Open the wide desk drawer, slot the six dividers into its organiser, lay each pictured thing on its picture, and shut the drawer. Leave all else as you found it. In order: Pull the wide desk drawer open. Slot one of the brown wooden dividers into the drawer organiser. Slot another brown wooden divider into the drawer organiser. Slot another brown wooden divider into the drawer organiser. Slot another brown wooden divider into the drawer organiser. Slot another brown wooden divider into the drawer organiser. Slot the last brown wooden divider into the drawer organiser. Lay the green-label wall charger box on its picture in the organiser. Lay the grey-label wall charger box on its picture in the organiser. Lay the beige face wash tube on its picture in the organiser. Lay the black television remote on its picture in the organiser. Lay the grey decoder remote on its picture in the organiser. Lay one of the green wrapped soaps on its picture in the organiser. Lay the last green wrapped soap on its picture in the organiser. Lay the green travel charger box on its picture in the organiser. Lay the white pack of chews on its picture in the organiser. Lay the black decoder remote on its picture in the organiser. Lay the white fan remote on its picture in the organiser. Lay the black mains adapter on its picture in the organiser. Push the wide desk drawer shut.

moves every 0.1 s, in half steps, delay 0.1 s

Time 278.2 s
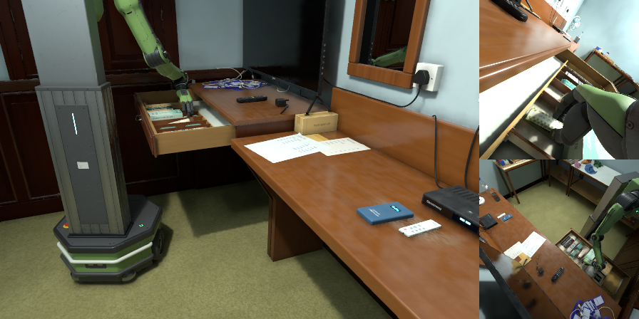C524 R434628697500600496539496408019t515528624i524561625m506563625r490543556e405545662

hold
R501502503
hold
R500500500500498500500
hold
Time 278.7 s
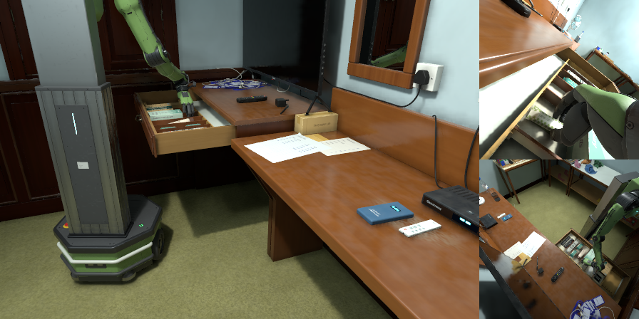C524 R434630698499600496539496408019t515528624i524561625m506563625r490543556e404545663

R500500500500500500500
hold
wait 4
Rt501506498i499497499m500497499
Rt500501500i500499500m500499500
Rt500499500i500501500m500502500
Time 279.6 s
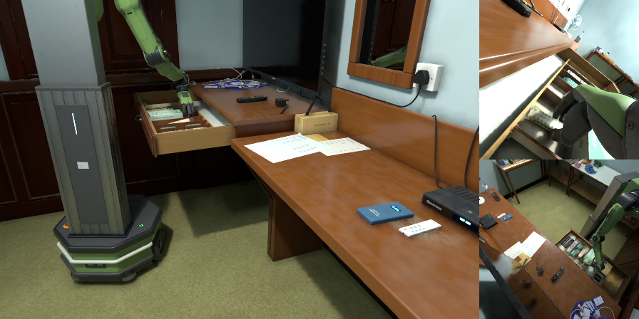C524 R434630698499600496540496408019t516528624i524561626m507563625r490543556e405545663

Rt500498500i500503500m500503500
Rt500497500i500504500m500504500
Rt500495500i500508500m500505500r500499502
Rt500497500i500506500m500504500r500498506
Rt500499500r500497507
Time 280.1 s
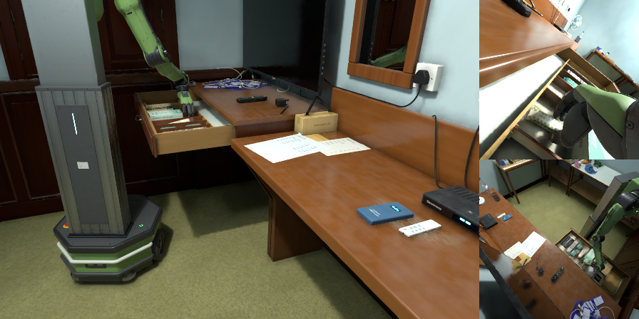C524 R434630698499600496540496408030t515523624i524568626m507568625r490542557e404545663

Rr500498506
Rr500499504
R500490500r500500503
R498474499500500496500
R499456497501500494500
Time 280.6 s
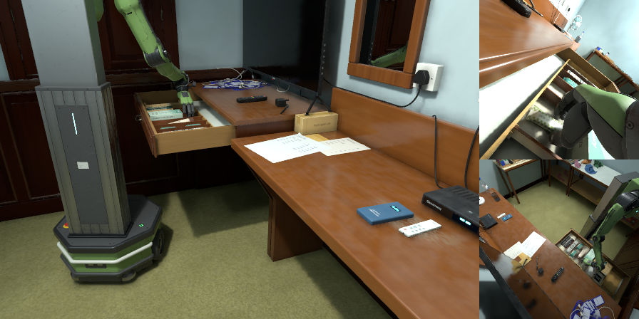C524 R434629698499600496540496408032t515523624i524570626m507570625r490540565e405545663

R499442497502500492500
R507428504505496491500t500498500i500502500m500503500
R521420512505488491500
R540416523506478494500t500494500i500506500m500506500
R555420532506468497500
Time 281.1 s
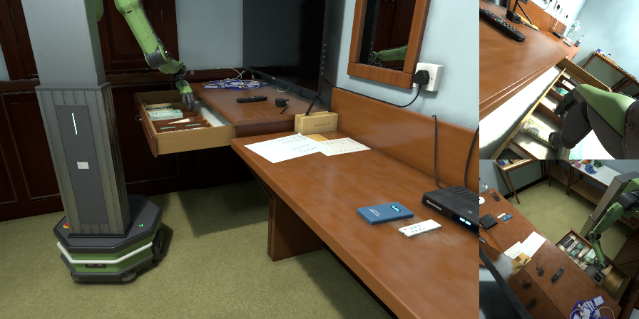C524 R436613699507600499543497410035t515522624i524572626m507572625r490540566e409545653

R566424541504462498500t500494500i500506500m500506500
R570428543501458498500t500494500i500505500m500506500
R574434548495460501500t500494500i500506500m500506500
R580446549485466505500t500495500i500505500m500505500
R584462547480476511500
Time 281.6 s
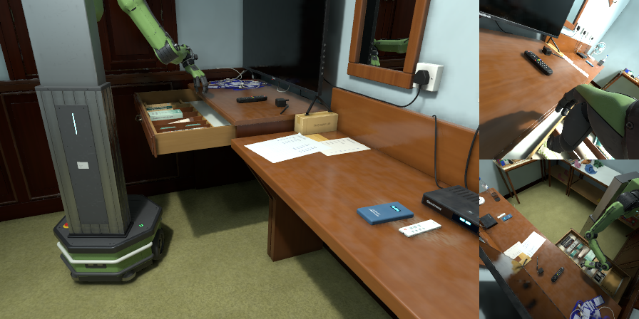C524 R452594709507600503570497428053t515513624i524581626m507581625r490540566e422539653

R580478538475486515500t500498500
R567488523473492522500
R554492515476496525500
R535494507481498524500
R522492501487498518500
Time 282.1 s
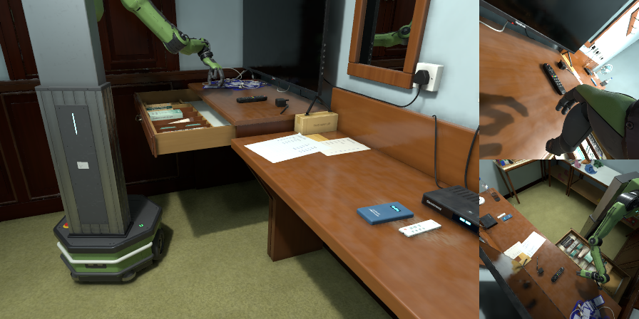C524 R470588717491598482579496439059t515510624i524584626m507584625r490540566e427529673

R513494498493498512500
R505498499497500505500
hold
hold
hold
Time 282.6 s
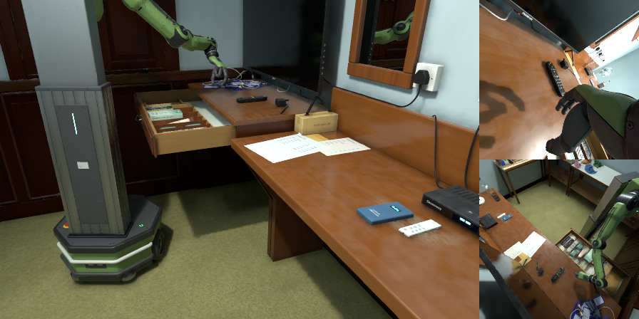C524 R473587717482595476580500440059t515510624i524584626m507584625r490540566e428525680

B503500497
B511500487
R499500502 B522499472
R501502503 B534499456
B544498446
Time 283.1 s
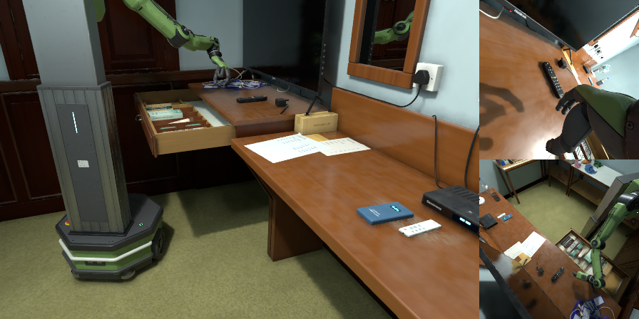C524 R478587715481595477576500435059t515510624i524584626m507584625r490540566e430525680

R503502502 B552497436
B557496428
R501500498 B560496425
B559496427
B556496430
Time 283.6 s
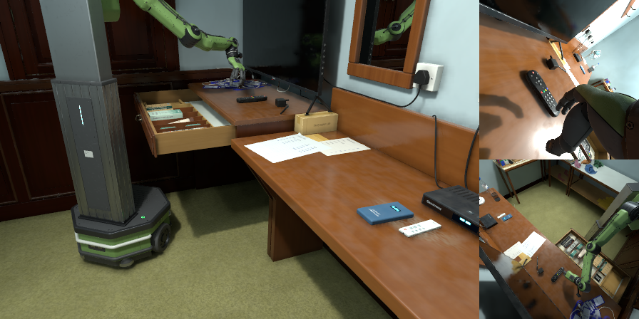C524 R500587705476595482558500419059t515510624i524584626m507584625r490540566e443525682

B551497436
B543498446
B533498458
R498498499 B522499472
B510499489
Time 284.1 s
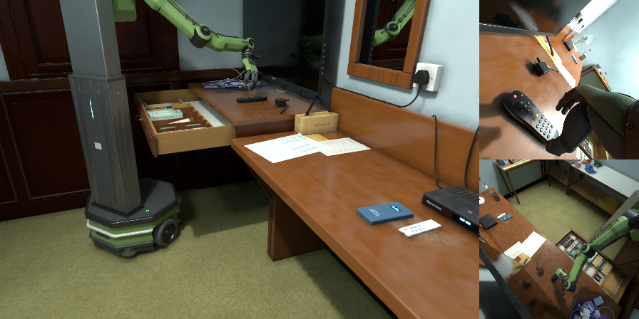C524 R515587693472595487540500409059t515510624i524584626m507584625r490540566e456525682

R495496501
hold
R498498499
hold
hold
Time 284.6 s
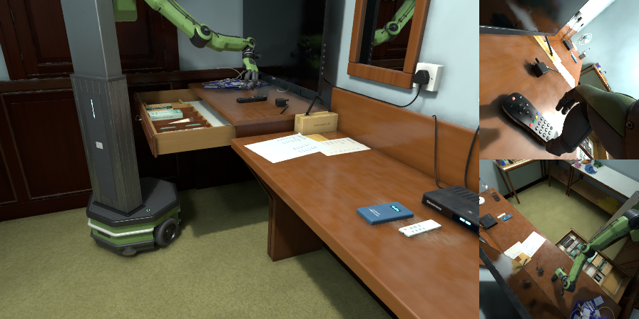C524 R515587693472595488540500408059t515510624i524584626m507584625r490540566e457525682

R500500500
hold
hold
hold
hold
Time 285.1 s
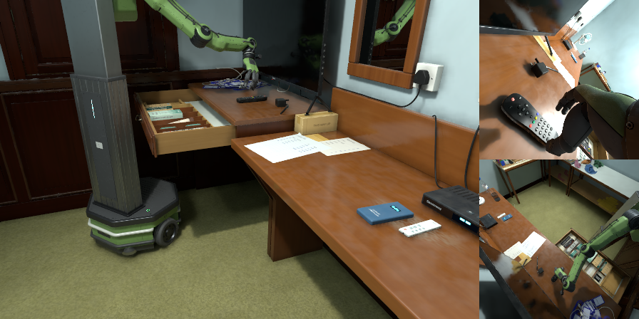C524 R515587693472595488540500408059t515510624i524584626m507584625r490540566e457525682

R499522497503502495500
R499544495504504489500
R497558494506504485500
R498554496507502483500
R497546498507500483500
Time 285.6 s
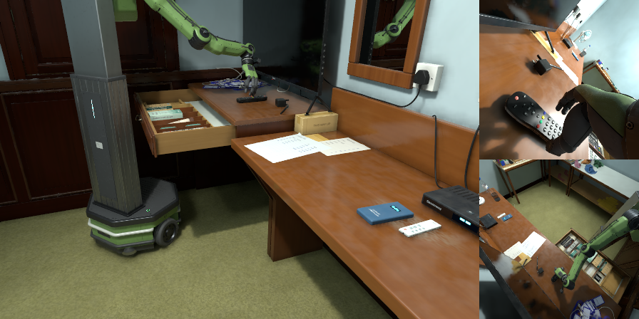C524 R515597692481598492538500407059t515510624i524584626m507584625r490540566e454528681

R497534498506500485500
R498518499
hold
hold
Rt500504500i500496500m500496500
Rt500505500i500495500m500495500
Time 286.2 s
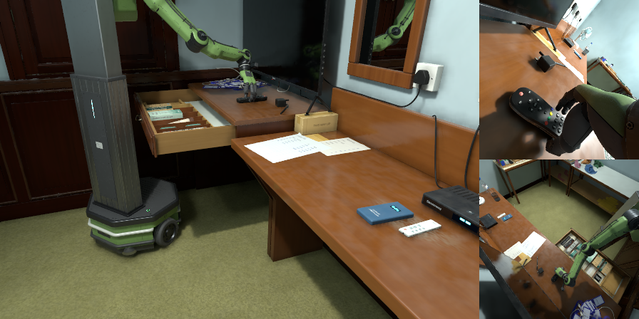C524 R515602692488599495538500407058t515510625i524583626m507583625r490540566e452530679

Rt500505500m500495500
Rt500504500i500494500m500495500
Rt500504500i500495500m500495500
Rt500504500i500494500m500495500
Rt500504500i500494500m500495500
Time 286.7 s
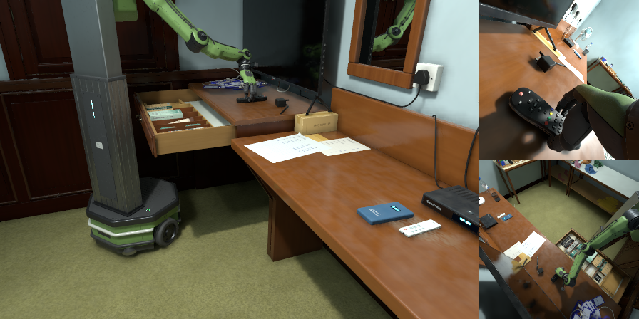C524 R515602692487599495538500407044t515517625i524575626m507575625r490540566e452530679

Rt499500500i500499500m500495500
Rt500501500i499498500m500499500
Rt501515497i499492498m499495498r500500499
Rt502529493i498485497m499489496r500500497
Rt504537488i498481495m499484494
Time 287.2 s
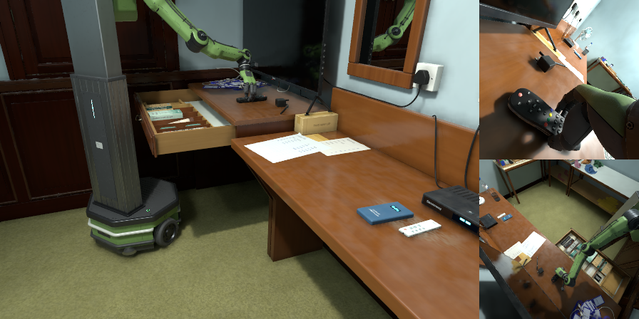C524 R515602692488599495538500407039t515518624i524572626m506572625r490540565e452530679

Rr500500497
Rt504536488i498480494m499482493r500500497
Ri498479494
Rr500501497
hold
R500496500
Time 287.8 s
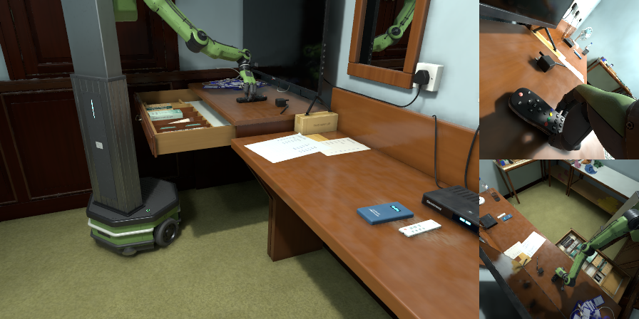C524 R515602692488599495538500407037t515519624i524572626m506572625r490541559e452530679

R500482500498500503500m500483494r500501498
R502464501494500506500
R503446502492500509500
R501438503491500511500r500501499
R501444503493500512500
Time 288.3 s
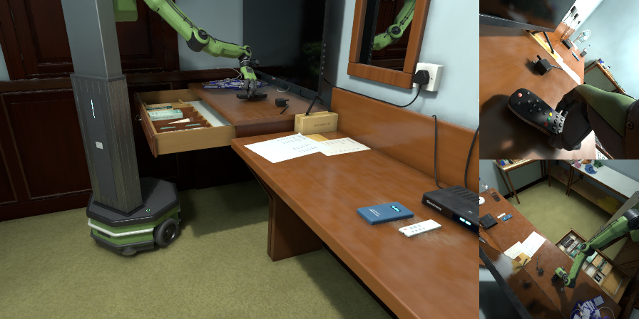C524 R515595692484598491538498407037t515519624i524572626m506572625r490542557e454528679

R500458500495500509500
R500476500497500505500
hold
hold
hold
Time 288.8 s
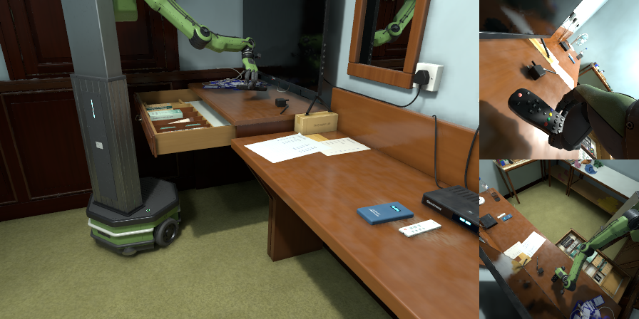C524 R515586692477597488538497408037t515519624i524572626m506572625r490543556e456526680

B498500503
B494500511
B487500523
B479499534
R497496501 B472499543
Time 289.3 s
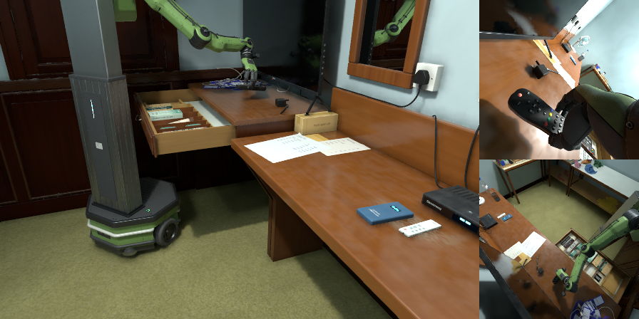C524 R514587697478597487542497409037t515519624i524572626m506572625r490543556e455526682

B467499549
R498498499 B464499556
B461499565
R499500502 B458498571
B457498575
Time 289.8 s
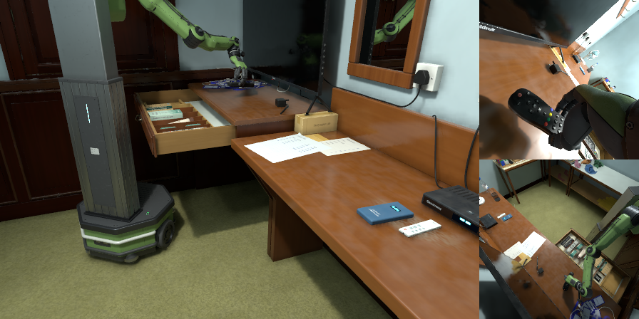C524 R499586716481597482560497420037t515519624i524572626m506572625r490543556e446526689

B457498575
B460498572
B462499569
B466499562
R501500503500500500500 B470499555
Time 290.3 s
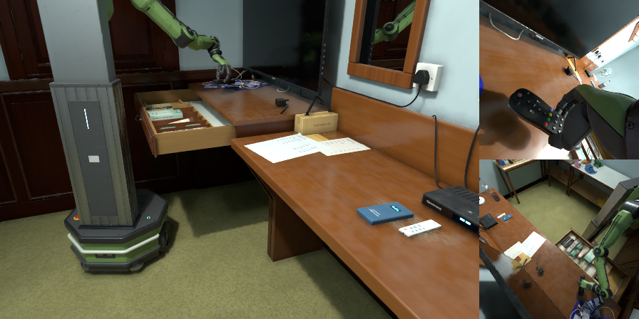C524 R476586735487597478580497440037t515519624i524572626m506572625r490543556e432526695

B476500546
R500500500 B482500533
B489500521
hold
R502500501 B497501505
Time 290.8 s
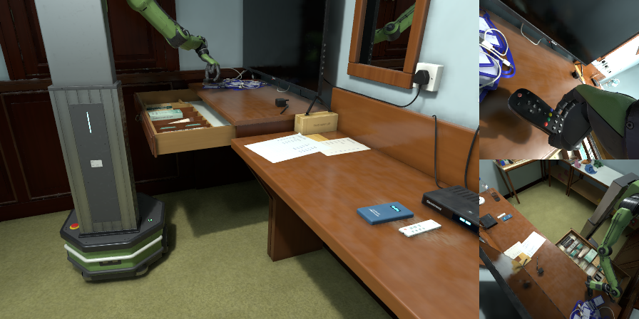C524 R462586742490597476588497452037t515519624i524572626m506572625r490543556e425526696

B493500507
B487500511
B481500512
B476500513
B471500516
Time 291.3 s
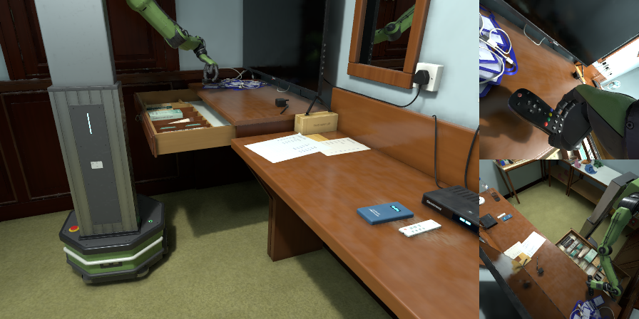C524 R460586741491597476589497455037t515519624i524572626m506572625r490543556e424526693

B466500520
B461500523
R498498499 B456500526
B451499529
B448499532
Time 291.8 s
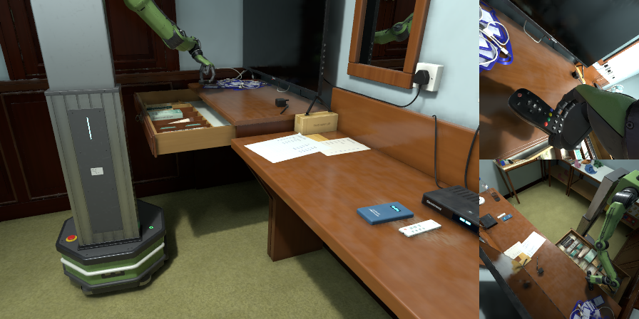C524 R456587732493597475592497461037t515519624i524572626m506572625r490543556e423526681

B444499534
B441498535
B437498539
B433498540
B431498540
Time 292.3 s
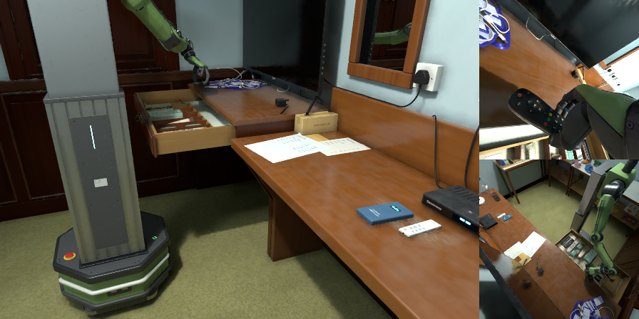C524 R448587717496597475596497473037t515519624i524572626m506572625r490543556e422526662

B428497543
B427497545
R499500502 B425497545
B424497544
B423497545
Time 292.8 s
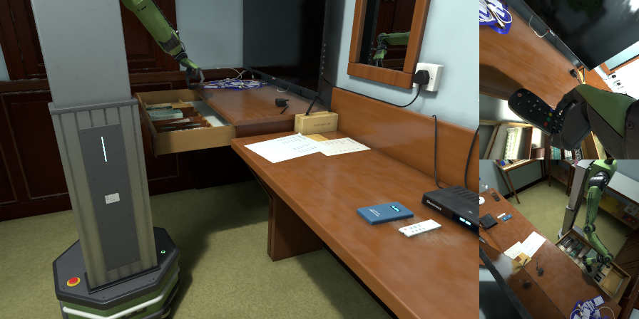C524 R443586696500597474599497488037t515519624i524572626m506572625r490543556e425526638

B422496546
B422496546
B422496545
B423497544
B424497544
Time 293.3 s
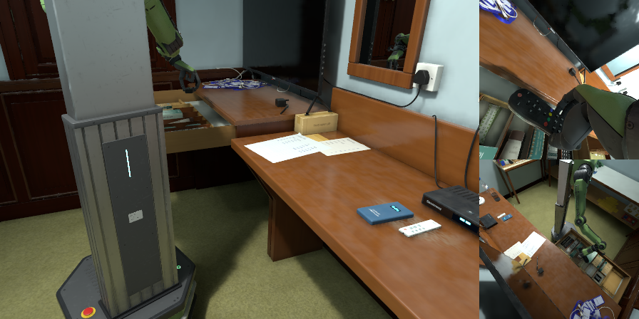C524 R440586673504597475600497505037t515519624i524572626m506572625r490543556e433526613

B426497543
B427497543
B428497542
B432497540
B435497538
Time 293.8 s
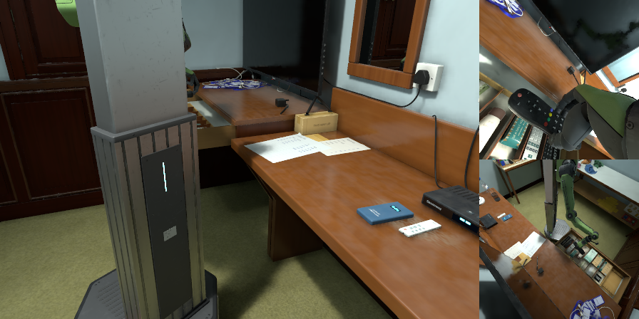C524 R442586651508597476598497521037t515519624i524572626m506572625r490543556e444526591

B438497536
B441498533
B445498531
B449498529
B452498528
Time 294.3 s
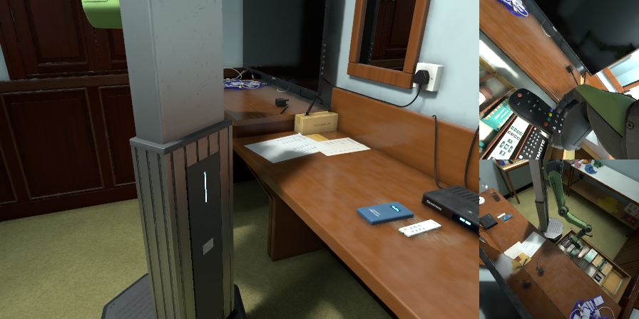C524 R446586633511597477594497534037t515519624i524572626m506572625r490543556e456526574

B457498524
B462499521
R500500500 B467499518
R502500501 B472499514
B477499512
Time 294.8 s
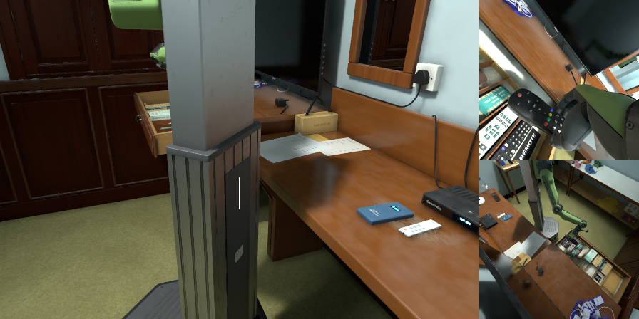C524 R450586621513597478591497542037t515519624i524572626m506572625r490543556e465526563

B483499508
B488499506
B493499504
R497500501
hold
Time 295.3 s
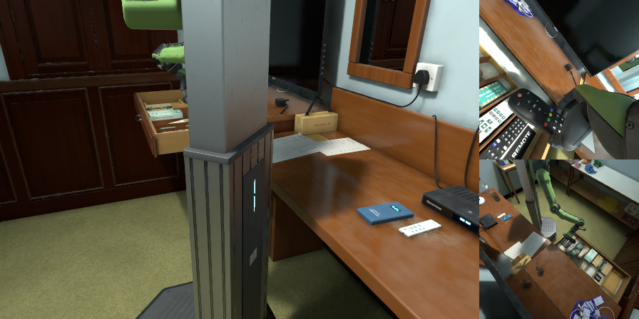C524 R453586617514597479589497545037t515519624i524572626m506572625r490543556e470526559

hold
hold
hold
hold
hold
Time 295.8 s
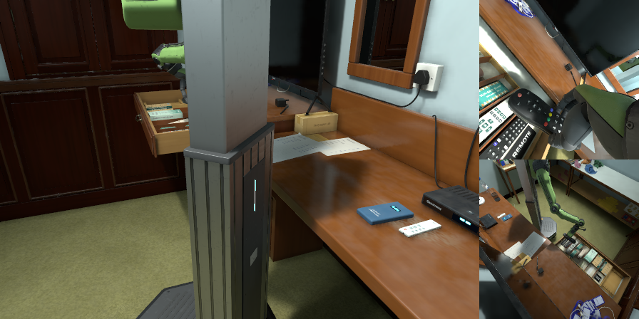C524 R453586617514597479589497545037t515519624i524572626m506572625r490543556e469526559

hold
hold
hold
R500504500497488501500
R500512500495476501500
R500518500492464502500
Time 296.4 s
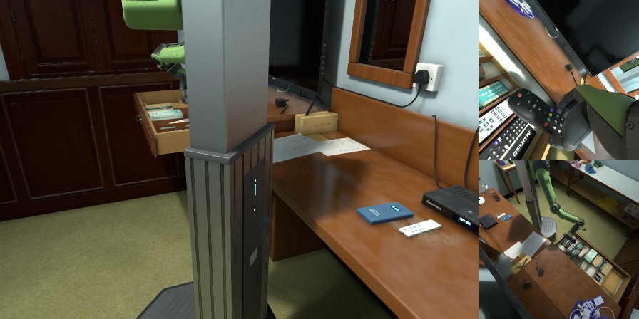C524 R452587617515597478588497548037t515519624i524572626m506572625r490543556e470526559

R499522502492456502500
R497522501490450501500
R497522498491450499500
R496520495491450499500
R497520494492450498500
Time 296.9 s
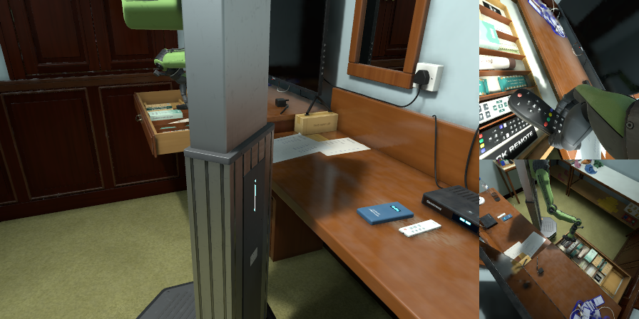C524 R452592617523595478563503578037t515519624i524572626m506572625r490543556e477530556

R496518491490450497500
R496518491491450495500
R494516490491450495500
R494516487494450494500
R493514484494450494500
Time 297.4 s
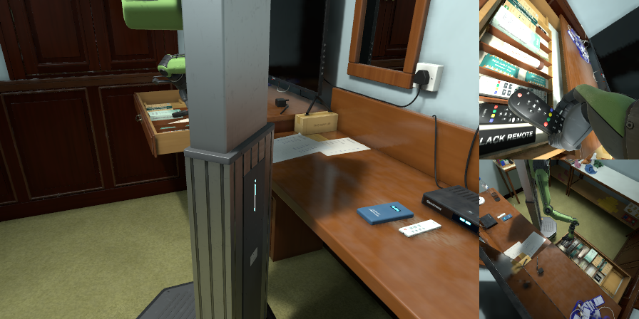C524 R452597615536592484522508597037t515519624i524572626m506572625r490543556e485533552

R494514483495450493500
R494512483495452493500
R494514483497454494500
R495522485497466498500
R496528491497480501500
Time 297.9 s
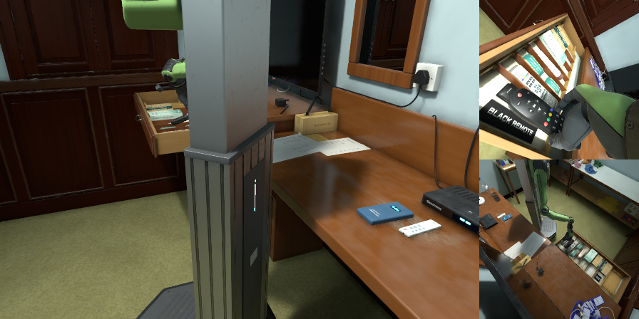C524 R452600612546589498479513597037t515519624i524572626m506572625r490543556e494534548

R497522494
R497508498499498502500t505536488
hold
R500498500500500500500
hold
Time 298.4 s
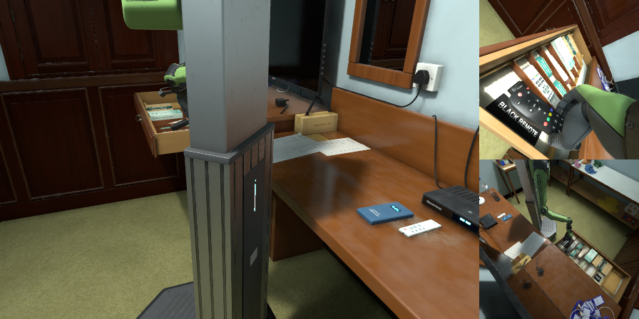C524 R451604611545589501470514594037t516519624i524572626m506572625r490543556e495535546

hold
R500514500499500502500
R500528500498500503500
R501534498497500505500
R501532498499500506500
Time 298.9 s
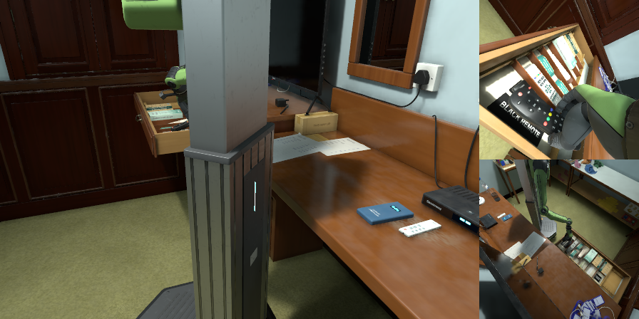C524 R451608611544590500470515594037t516519624i524572626m506571625r490543556e494536546

R501534498499500506500
R500534500497500505500
R500534500497500505500
R500532500499500506500
R501532498499500506500
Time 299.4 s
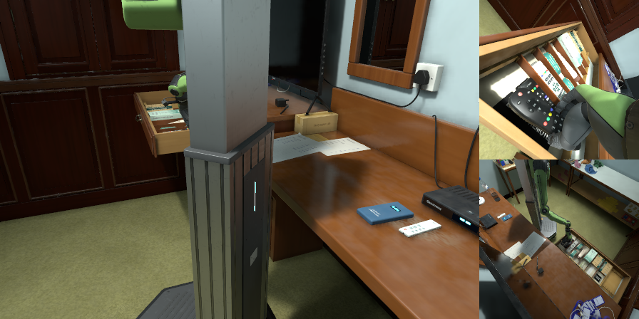C524 R451618611539592498469515594037t516519624i524572626m506571625r490543556e491538544

R501530498497500505500
R501530498498500503500
R500526500498500503500
Rt503536488i497479494m500484495
R500504500
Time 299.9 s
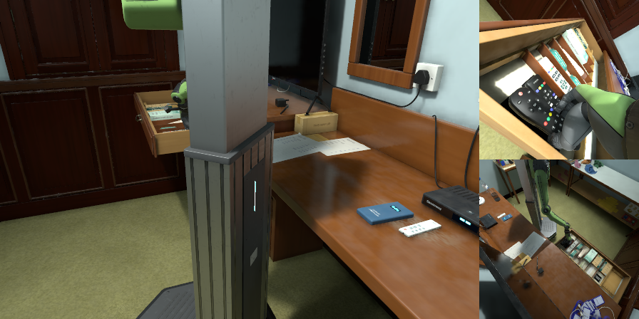C524 R451625610536593497469516594037t516519624i524572626m506571625r490543556e487539543

hold
R501500498
Rt502528493i498484496m499488496
Rt500510499i499494499m500496499
Rt500499500i500501500m500501500
Rt500498500i500502500m500502500
Rt500498500i500504500m500503500
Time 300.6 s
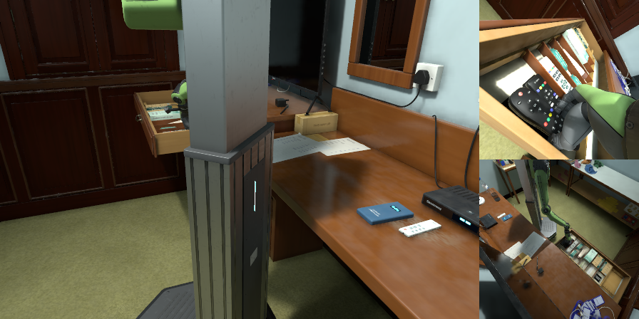C524 R451625610536593496469516594041t515517625i524573626m507573626r490543556e487539543

Rt500497500i500505500m500504500
Rt500494500i500509500m500507500r500498504
Rt500496500i500508500r500499505
Ri500507499r500499505
Rt499497499m499501499r500499505
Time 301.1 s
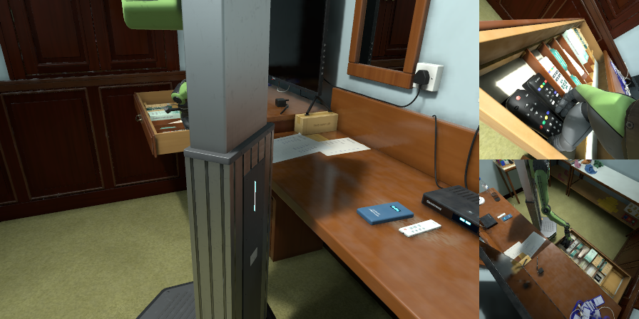C524 R451625610536593497469516594051t516514625i523579626m507580626r490541560e487539543

Rm499500500r500499505
Ri501505500
R500496500t499495500
R500472500502500497500i501505501
R500446500504500493500t500494500
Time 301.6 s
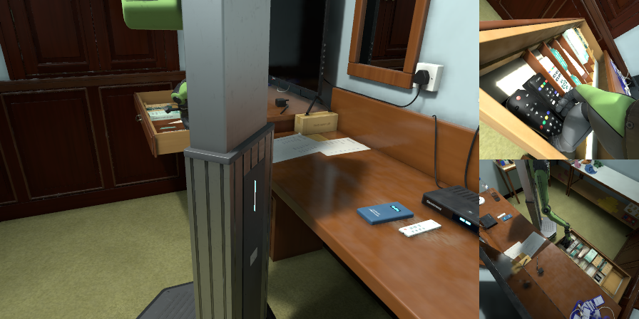C524 R451625610536593496469516594051t515515624i523581625m506581626r490540566e487539543

R499434497505500491500t500495500i500498501
R499438497505500491500t500495500i500496500
R498462499t500501501
hold
Rt500503500
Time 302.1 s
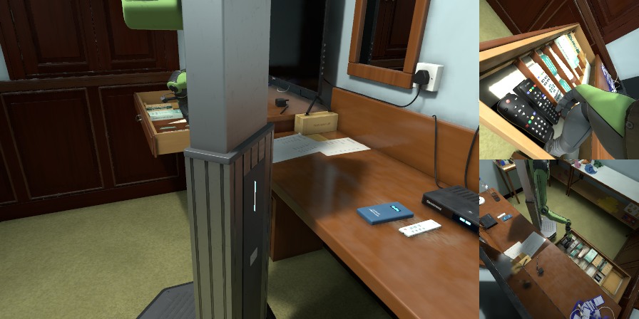C524 R451611610541591500470514594057t515510624i524582625m506581626r490540566e494537545

hold
hold
Rt500498500i499503501m500495498
Rt500490501i496511501m499479488
Rt500481500i494519500m499466469
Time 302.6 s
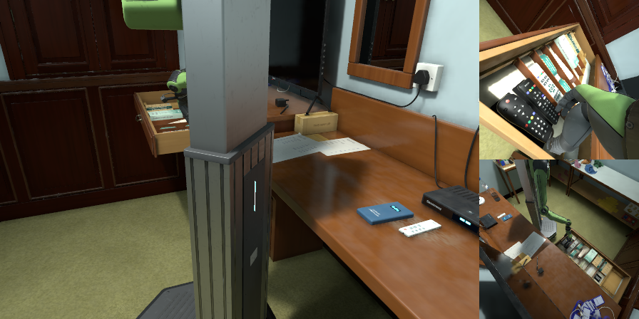C524 R451611610542591500470514594054t515512624i524582626m506579625r490540566e494537545

Rt500479498i493519497m500471460
Rm501486468
Rm501498481
Rm500500491
hold
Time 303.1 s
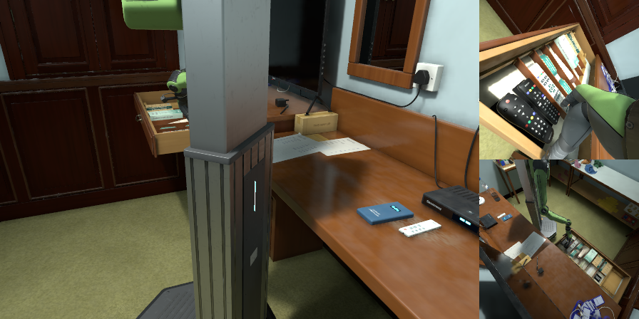C524 R451611610542591500470514594069t515489623i516601625m506544579r490540566e494537545

hold
hold
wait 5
R496488500501492498500t500504501i499499500
R490478501502484497500t500515501i499491500
R482482503505470496500t500516499i499490500
